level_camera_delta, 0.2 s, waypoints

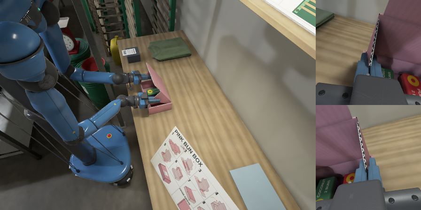R -11 846 660, 95 24 22, 21 3 -98, 6. L -69 844 870, 92 24 32, 34 -3 -94, 6. Base. Camera 970, -1 81 59, 100 1 0

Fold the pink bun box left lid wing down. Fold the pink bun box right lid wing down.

R497509499502500491494 L496510498502501491494 B500500500
